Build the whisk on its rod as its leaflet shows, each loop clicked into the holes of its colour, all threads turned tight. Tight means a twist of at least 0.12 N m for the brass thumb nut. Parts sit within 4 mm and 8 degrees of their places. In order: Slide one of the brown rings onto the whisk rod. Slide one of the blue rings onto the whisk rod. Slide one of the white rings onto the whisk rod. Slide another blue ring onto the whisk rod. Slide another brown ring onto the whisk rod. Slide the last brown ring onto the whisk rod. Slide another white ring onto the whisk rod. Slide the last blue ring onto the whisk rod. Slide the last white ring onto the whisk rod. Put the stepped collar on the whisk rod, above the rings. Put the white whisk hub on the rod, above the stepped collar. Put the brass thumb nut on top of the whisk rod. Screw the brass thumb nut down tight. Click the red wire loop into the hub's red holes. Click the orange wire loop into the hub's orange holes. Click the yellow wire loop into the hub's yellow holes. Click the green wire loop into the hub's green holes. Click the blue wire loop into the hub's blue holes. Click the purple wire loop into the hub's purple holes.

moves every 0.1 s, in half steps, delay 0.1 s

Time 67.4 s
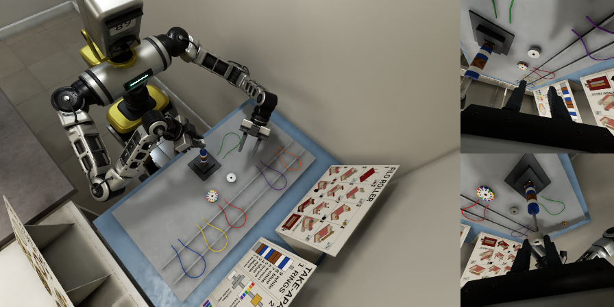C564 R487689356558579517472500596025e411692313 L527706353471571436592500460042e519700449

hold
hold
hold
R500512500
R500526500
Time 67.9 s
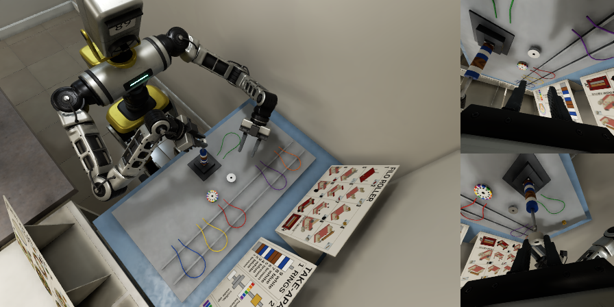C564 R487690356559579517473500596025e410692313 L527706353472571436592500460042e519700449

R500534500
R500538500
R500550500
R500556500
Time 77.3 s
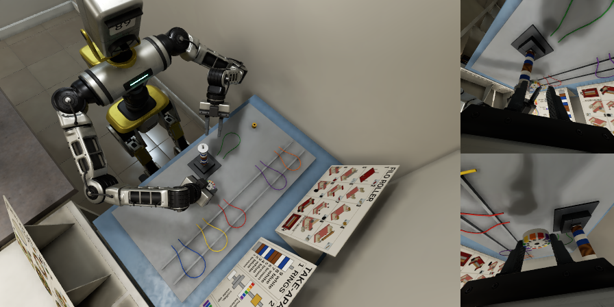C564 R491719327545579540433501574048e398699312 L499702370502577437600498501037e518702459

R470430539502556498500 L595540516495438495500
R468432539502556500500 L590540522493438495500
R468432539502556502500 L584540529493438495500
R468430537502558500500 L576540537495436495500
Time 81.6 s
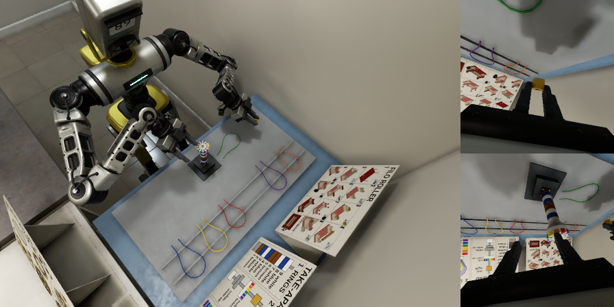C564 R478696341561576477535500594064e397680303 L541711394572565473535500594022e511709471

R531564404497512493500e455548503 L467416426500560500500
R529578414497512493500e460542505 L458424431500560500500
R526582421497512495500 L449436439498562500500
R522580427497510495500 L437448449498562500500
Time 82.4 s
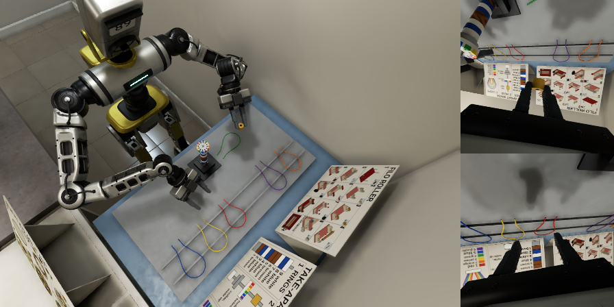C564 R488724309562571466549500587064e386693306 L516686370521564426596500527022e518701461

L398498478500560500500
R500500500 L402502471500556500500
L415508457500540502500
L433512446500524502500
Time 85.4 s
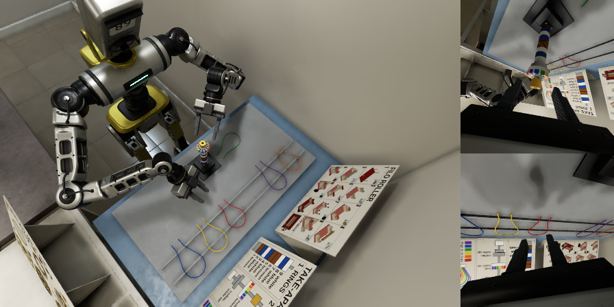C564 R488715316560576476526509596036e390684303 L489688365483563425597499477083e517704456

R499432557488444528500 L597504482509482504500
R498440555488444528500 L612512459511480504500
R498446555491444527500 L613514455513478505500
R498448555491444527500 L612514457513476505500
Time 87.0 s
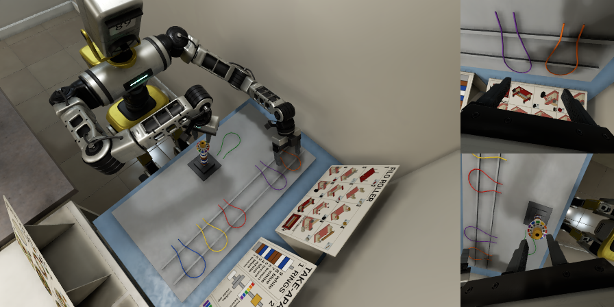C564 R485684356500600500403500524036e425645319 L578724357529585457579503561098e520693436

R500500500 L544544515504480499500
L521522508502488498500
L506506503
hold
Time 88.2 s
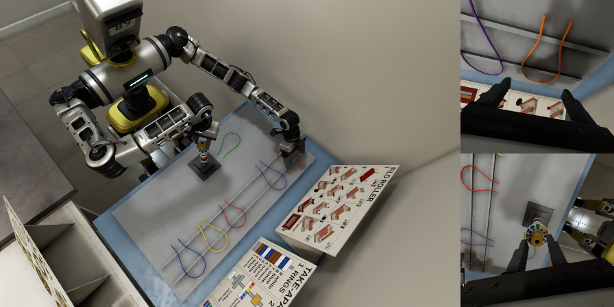C564 R485693356500600500403500524036e425650318 L586732360535587464571500571098e520693434

hold
hold
R500500500500500500484
hold
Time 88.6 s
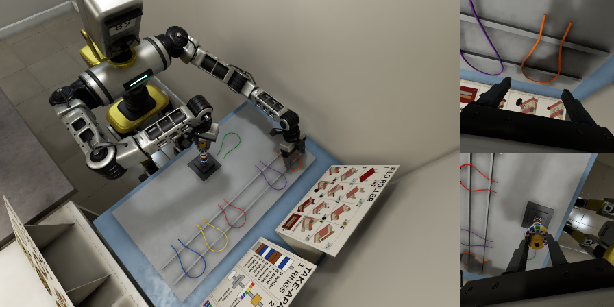C564 R485694356500600500403500524027e425650317 L586732360535587464571500571098e520693434

hold
hold
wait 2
R500500500500544500500e496490499
R500500500500588500500
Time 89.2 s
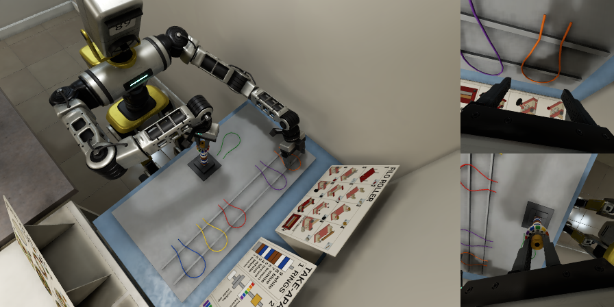C564 R485694356500600500407500537022e425649317 L586732360535587464571500571098e520693434

R500500500500602500500
R500500500500604500500
R500500500500604500500e498486502
R500500500500604500500
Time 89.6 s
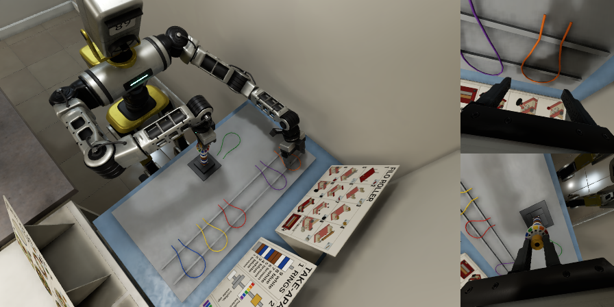C564 R485694356500600500461500592022e424647318 L586732360535587464571500571098e520693434

R500500500500604500500
R500500500500604500500e496486501
R500500500500604500500
R500500500500604500500
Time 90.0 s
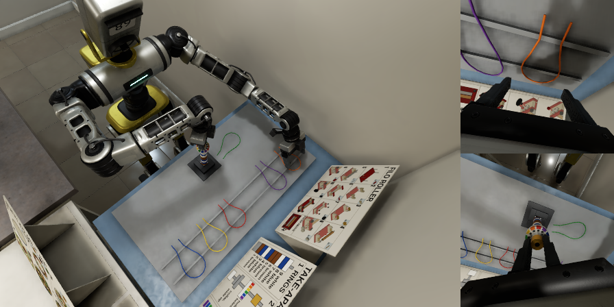C564 R485694356500600500539500592022e424645318 L586732360535587464571500571098e520693434

R500500500500604500500
R500500500500604500500e497482504
R500500500500604500500
R500500500500602500500
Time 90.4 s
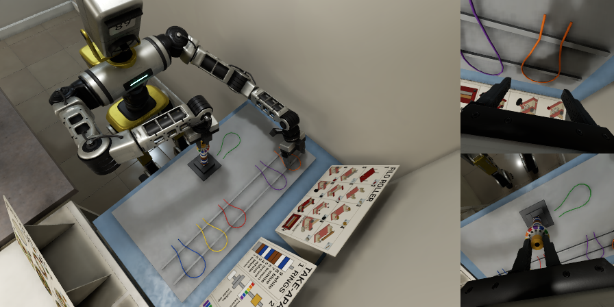C564 R485694356500600500593500536022e423641319 L586732360535586464571500571098e520693434

R500500500500602500500e497482506
R500500500500604500500
R500500500500604500500
R500500500500596500500
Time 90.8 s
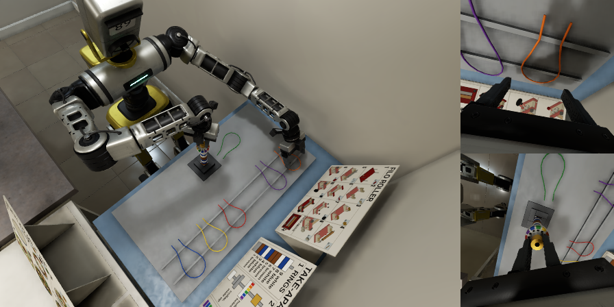C564 R485694356500600500591500459022e422638320 L586732360535587464571500571098e520693434

R500500500500560500500
Re499490504
hold
R500500500500500500500
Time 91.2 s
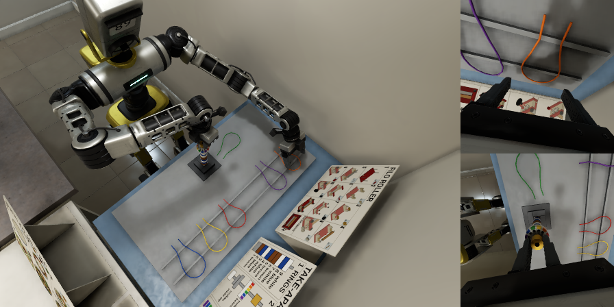C564 R485694356500600500577500437022e422636320 L586732360535587464571500571098e520693434

hold
R500500500500492500509
R500500500500450500500
R500500500500408500500
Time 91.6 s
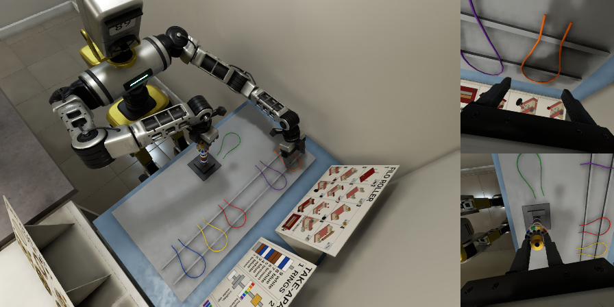C564 R485694356500600500587500450031e422637320 L586732360535587464571500571098e520693434

R500500498500390500500
R500500500500386500500e505514497
R500500500500384500500
R500500500500384500500
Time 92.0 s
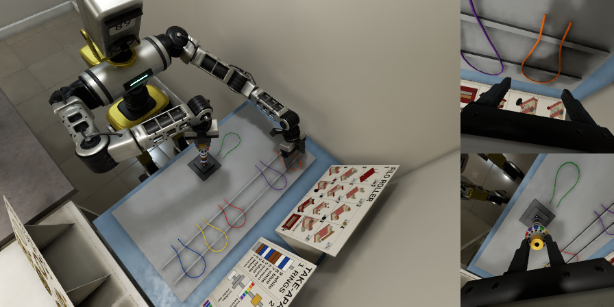C564 R485694356500600500594500533031e423641319 L586732360535587464571500571098e520693434

R500500500500386500500
R500500500500386500500e502510498
R500500500500386500500
R500500500500386500500
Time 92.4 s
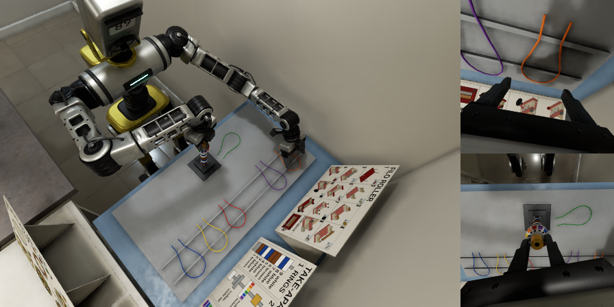C564 R485694356500600500535500594031e424645318 L586732360535587464571500571098e520693434

R500500500500384500500
R500500500500384500500e504508501
R500500500500386500500
R500500500500386500500
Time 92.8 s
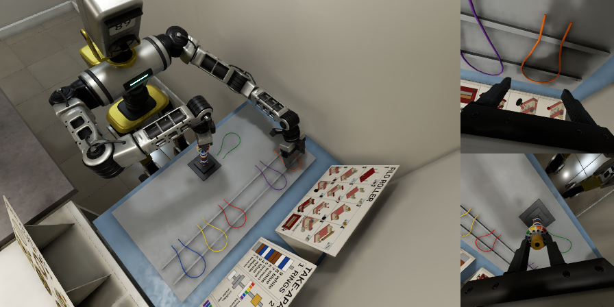C564 R485694356500600500449500586031e424648317 L586732360535587464571500571098e520693434

R500502500500386500500
R500502500500386500500e502506500
R500500500500384500500
R500498500500384500500
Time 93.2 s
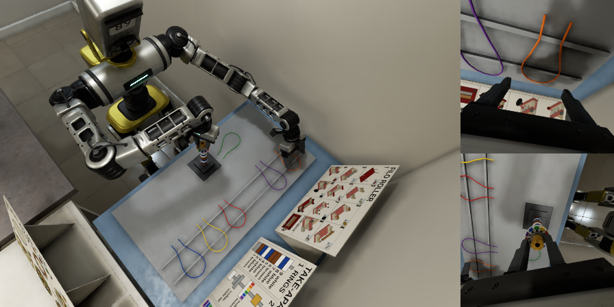C564 R485694356499600500401499516031e425650317 L586732360535587464571500571098e520693434

R500500500500386500500
R500500500500386500500e502506500
R500500500500384500500
R500500500500384500500
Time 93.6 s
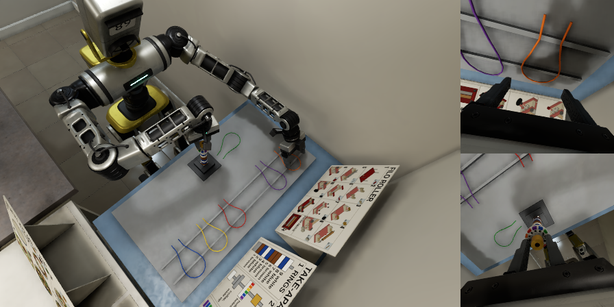C564 R485694356499600500425499434031e425652317 L586732360535587464571500571098e520693434

R500502500500386500500e502508500
R500500500500386500500
R500500500500386500500e500502500
R500500500502394500500
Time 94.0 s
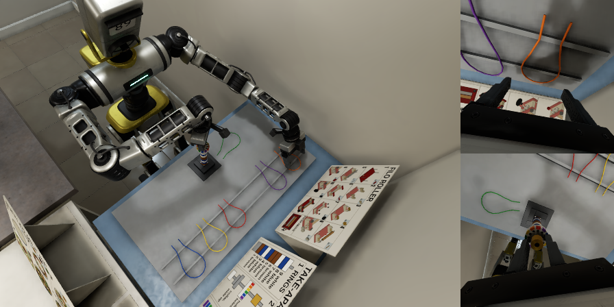C564 R485694356499600500503500400031e426654318 L586732360535587464571500571098e520693434

R500500500502434500500
R500500500500476500500
hold
hold
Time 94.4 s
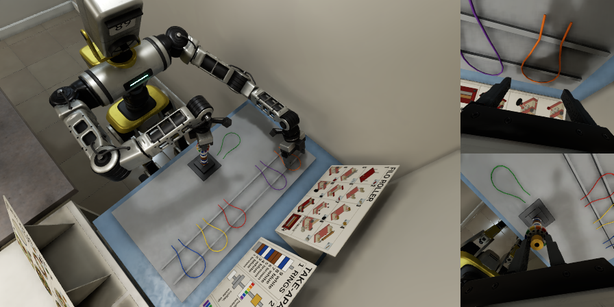C564 R485694356499600500533500406031e426655318 L586732360535587464571500571098e520693434

R500500500500550500487
R500500500500600500500
R500500500500614500500e498490500
R500500500500614500500
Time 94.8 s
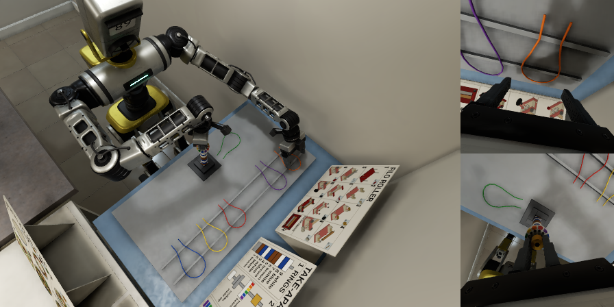C564 R485694356499600500475500403021e426654317 L586732360535587464571500571098e520693434

R500500500498616500500
R500500500498616500500e496488499
R500500500500614500500
R500500500500614500500
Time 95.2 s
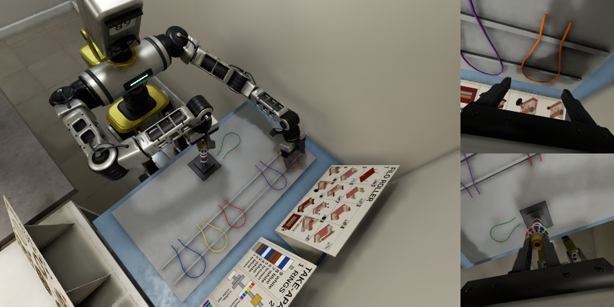C564 R485694356500600500409500458021e425652317 L586732360535587464571500571098e520693434

R500500500500616500500
R500500500500616500500e500486502
R500500500500614500500
R500500500500614500500
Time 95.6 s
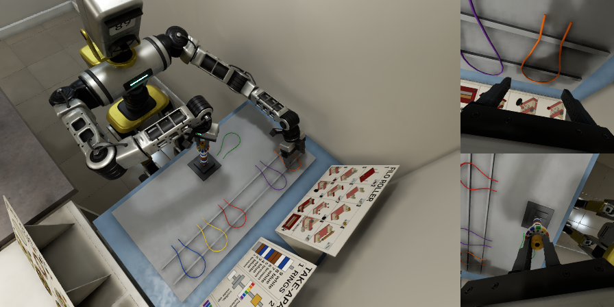C564 R485694356500600500410500543021e425650317 L586732360535587464571500571098e520693434

R500500500500616500500e498486502
R500500500500616500500
R500500500500614500500
R500500500500614500500
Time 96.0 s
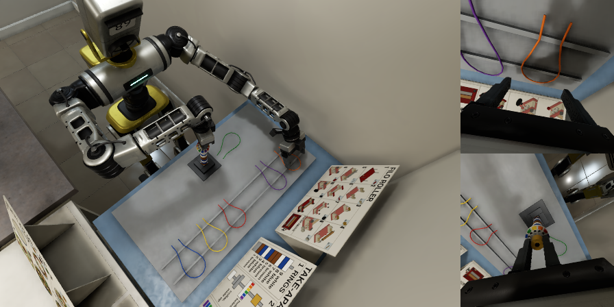C564 R485694356500600500476500597021e424647318 L586732360535587464571500571098e520693434

R500500500500616500500e496484501
R500500500500616500500
R500500500500614500500
R500500500500614500500e497482504
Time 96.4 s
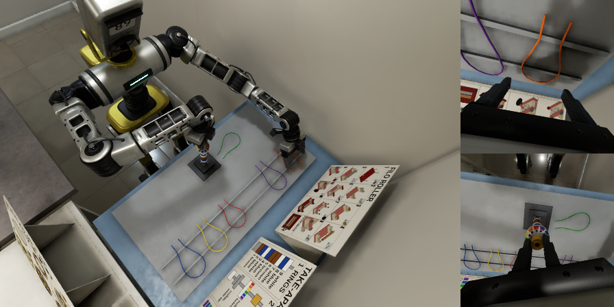C564 R485694356500600500560500580021e424645318 L586732360535587464571500571098e520693434

R500500500500616500500
R500500500500616500500
R500500500500614500500e497482506
R500500500500614500500
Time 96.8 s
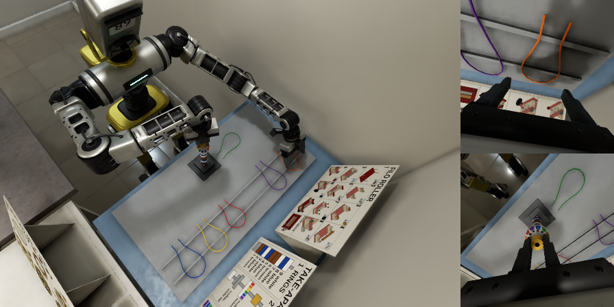C564 R485694356500600500600500505021e423640319 L586732360535587464571500571098e520693434

R500500500500614500500
R500500500500608500500e497480506
R500500500500566500500
R500500500500522500500
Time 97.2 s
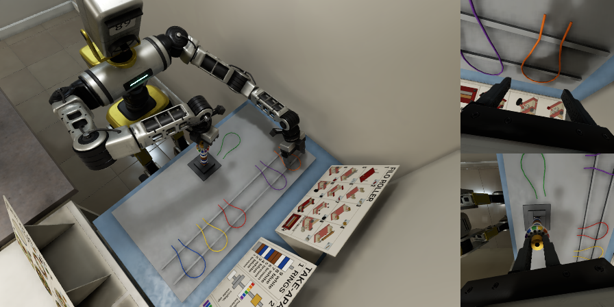C564 R485694356500600500578500438021e422637320 L586732360535586464571500571098e520693434

hold
hold
R500500500500452500510
R500500500500402500500
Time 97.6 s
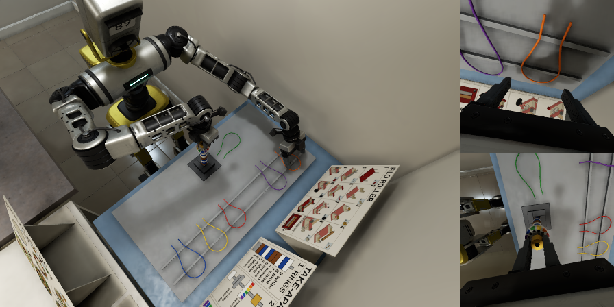C564 R485694356500600500586500448023e422638320 L586732360535587464571500571098e520693434

R500500500500386500500e505516497
R500500500500386500500
R500500500500384500500
R500500498500384500500
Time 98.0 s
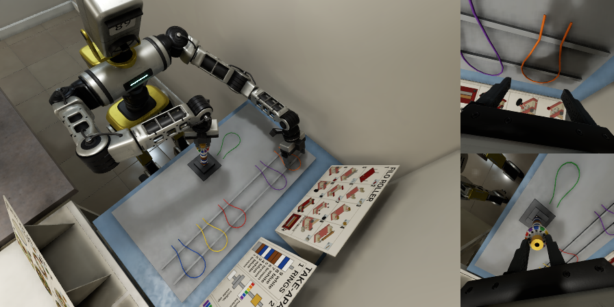C564 R485694356500600500594500533031e423642318 L586732360535587464571500571098e520693434

R500500500500386502500e504512499
R500500500500386502500
R500500500500384500500
R500502500500384500500e500510498
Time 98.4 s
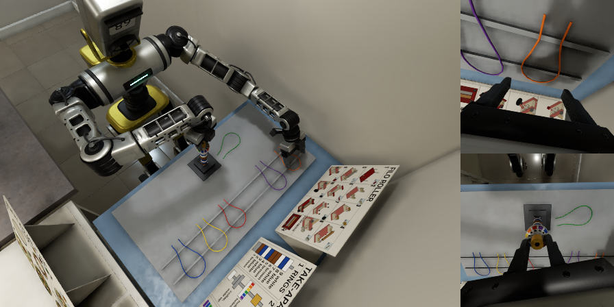C564 R485694356500600500534500594031e424646318 L586732360535587464571500571098e520693434

R500500500500386500500
R500500502500386500500
R500500500500384500500
R500500500500384500500e504508501
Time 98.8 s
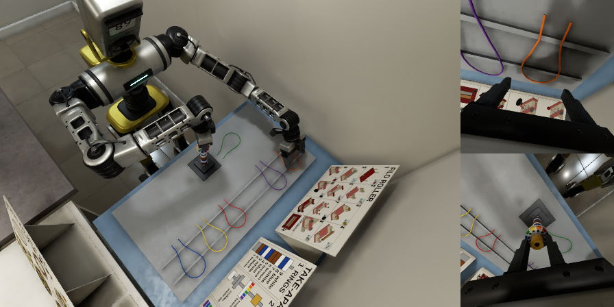C564 R485694356500600500449500586031e424649317 L586732360535587464571500571098e520693434

R500500500500386502500
R500500500500386500500
R500500500500384500500
R500500500500384500500e502506500
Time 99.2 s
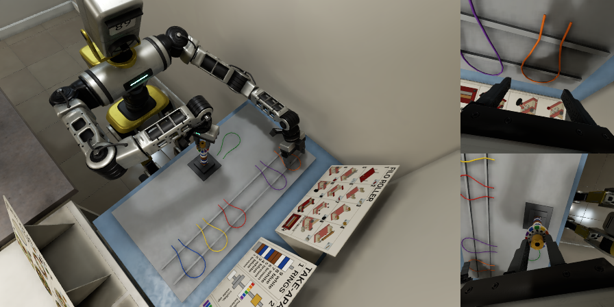C564 R485694356500600500401500515031e425651317 L586732360535587464571500571098e520693434

R500500500500386500500
R500500500500386500500
R500500500500384500500e502506500
R500500500500384500500
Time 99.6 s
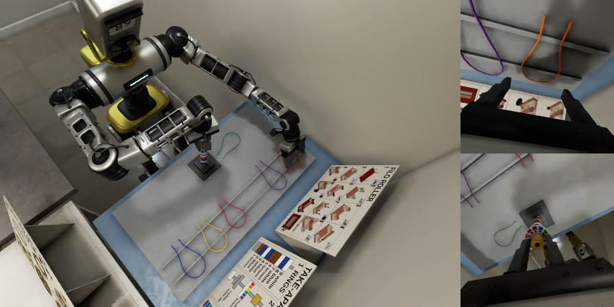C564 R485694356500600500426500433031e425653317 L586732360535587464571500571098e520693434

R500500500500386500500
R500502500500386500500e502506500
R500500500500384500500
R500500500500392500500
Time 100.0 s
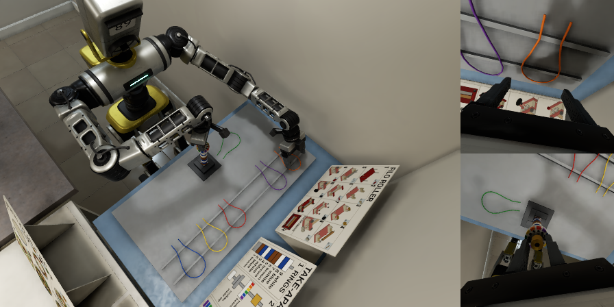C564 R485694356500600500505500400031e426654317 L586732360535587464571500571098e520693434

R500500500500434500500
hold
hold
R500500500500500500500
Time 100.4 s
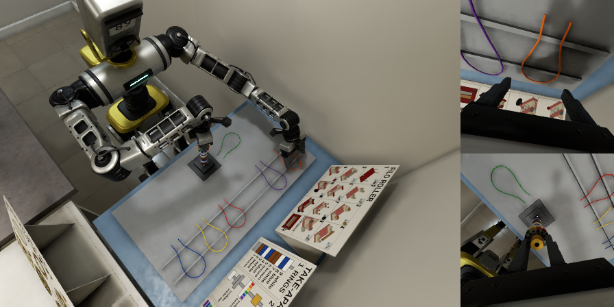C564 R485694356500600500534500406031e426655317 L586732360535587464571500571098e520693434

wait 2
R500500500500550500487e498492500
R500500500500598500500
R500500500500614500500
R500500500500616500500e498492500
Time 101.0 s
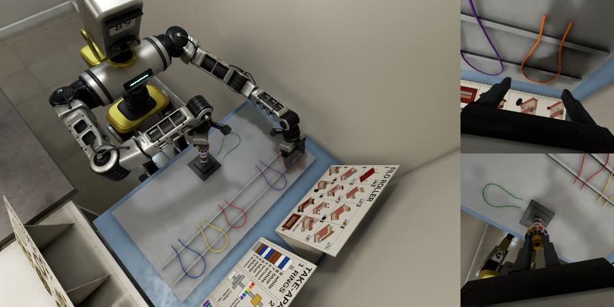C564 R485694356500600500476500403021e426654317 L586732360535587464571500571098e520693434

R500500500500614500500
R500500500500614500500
R500500500500616500500e496488499
R500500500500616500500
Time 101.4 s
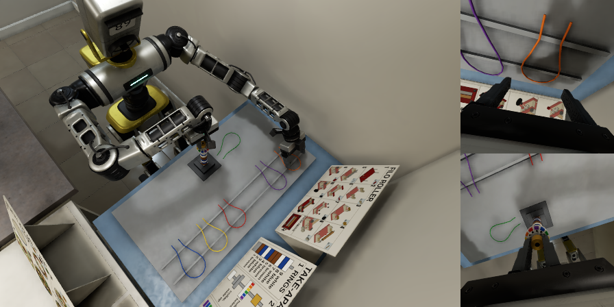C564 R485694356500600500410500457021e425652317 L586732360535587464571500571098e520693434

R500500500500614500500
R500500500500614500500
R500500500500616500500e500488502
R500500500500616500500
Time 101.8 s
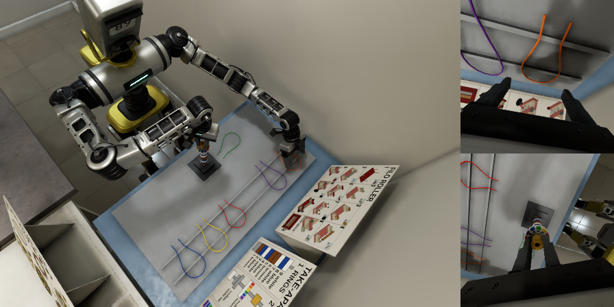C564 R485694356500600500410500543021e425650317 L586732360535587464571500571098e520693434

R500500500500614500500
R500500500500614500500e498486502
R500500500500616500500
R500500500500616500500
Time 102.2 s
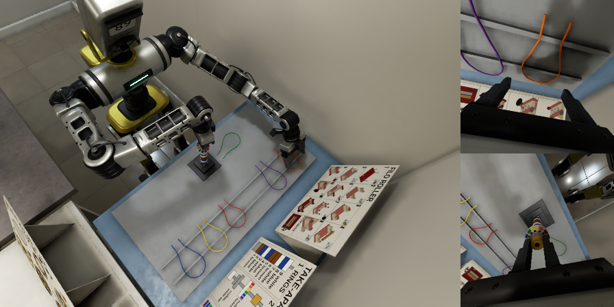C564 R485694356500600500475500597021e424648317 L586732360535587464571500571098e520693434

R500500500500614500500e498486502
R500500500500614500500
R500500500500616500500
R500500498500616500500e497482504
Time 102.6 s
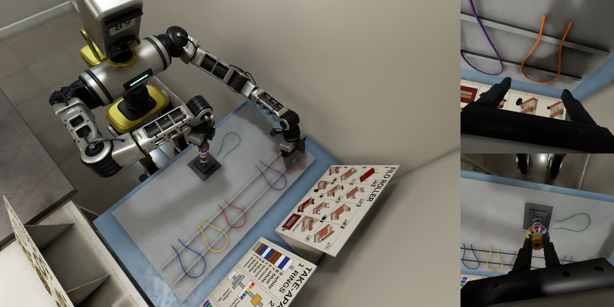C564 R485694356500600500559500581021e424645318 L586732360535587464571500571098e520693434

R500500500500616500500
R500500500500614500500
R500500500500614500500e499482506
R500500500500616500500
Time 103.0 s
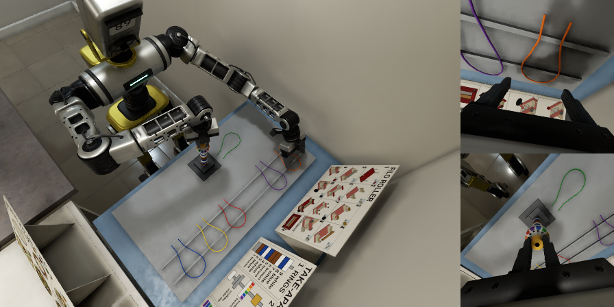C564 R485695356500600500600500505021e423641319 L586732360535587464571500571098e520693434

R500500500500616500500
R500500500500606500500
R500500500500566500500e499484506
hold
